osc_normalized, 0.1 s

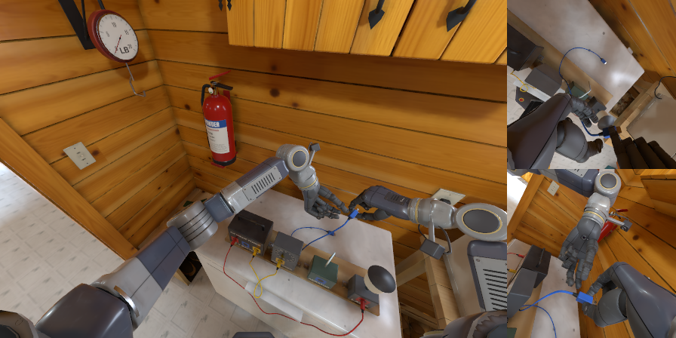R 422 -312 399, 29 17 -94, 70 64 33, 1, tips 16 36 124, 17 58 125, 7 45 62, -10 43 56, -22 42 51. L 427 -264 396, -50 -81 -30, -31 -16 94, 26, tips 15 -26 125, 24 -67 125, 6 -68 126, -10 -40 66, -22 -39 60. Base. Head 0 42. Camera 117 -4 849, 74 0 -67, 0 -100 0

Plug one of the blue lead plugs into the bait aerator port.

[0.000, 0.000, 0.000, 0.000, 0.000, 0.000, 0.99, 0.000, 0.000, 0.000, 0.000, 0.000, 0.000, 0.000, 0.000, 0.000, 0.000, 0.000, 0.000, 0.000, 0.000, 0.000, -0.013, -0.027, -0.015, -0.053, 0.001, 0.014, 0.44, 0.000, 0.000, 0.000, 0.000, 0.000, 0.000, 0.000, 0.000, 0.000, 0.000, 0.000, 0.000, 0.000, 0.000, 0.000, 0.000, 0.000, 0.000, 0.000, 0.000]
